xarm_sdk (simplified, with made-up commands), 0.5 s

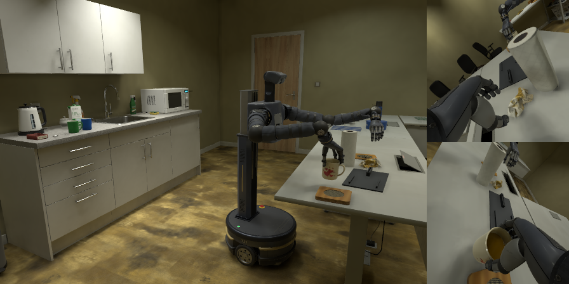R 550 -348 881, 0 0 -100, 46 89 0, 74, tips 15 6 125, 22 95 125, 4 95 125, -13 90 122, -28 89 109. L 677 235 914, 6 -24 -97, -21 95 -24, 53, tips 15 -13 125, 21 -80 126, 4 -81 126, -12 -81 122, -28 -83 109. Base. Camera 884 -1873 1320, -56 80 -22, 82 57 -2
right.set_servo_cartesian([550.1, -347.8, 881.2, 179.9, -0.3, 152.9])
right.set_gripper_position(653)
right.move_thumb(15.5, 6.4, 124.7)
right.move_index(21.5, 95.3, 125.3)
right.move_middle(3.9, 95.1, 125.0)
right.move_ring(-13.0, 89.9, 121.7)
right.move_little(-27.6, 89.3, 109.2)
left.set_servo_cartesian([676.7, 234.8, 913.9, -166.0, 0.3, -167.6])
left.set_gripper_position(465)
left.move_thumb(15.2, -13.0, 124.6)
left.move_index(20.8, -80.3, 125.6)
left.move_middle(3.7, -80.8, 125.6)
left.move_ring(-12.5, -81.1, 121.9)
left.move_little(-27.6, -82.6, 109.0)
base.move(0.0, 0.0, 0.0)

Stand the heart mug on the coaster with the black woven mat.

right.set_servo_cartesian([589.7, -448.5, 883.6, 179.8, -0.2, 146.1])
right.set_gripper_position(521)
right.move_thumb(16.6, 43.1, 118.5)
right.move_index(20.4, 74.5, 126.3)
right.move_middle(4.6, 81.4, 124.1)
right.move_ring(-12.9, 88.9, 121.7)
right.move_little(-27.9, 90.8, 109.1)
left.set_servo_cartesian([676.3, 235.3, 914.0, -166.0, 0.3, -167.6])
left.move_thumb(15.2, -13.1, 124.6)
left.move_index(21.3, -80.8, 125.8)
left.move_middle(3.9, -81.1, 125.5)
left.move_ring(-12.4, -81.3, 121.9)
left.move_little(-27.3, -83.4, 109.5)
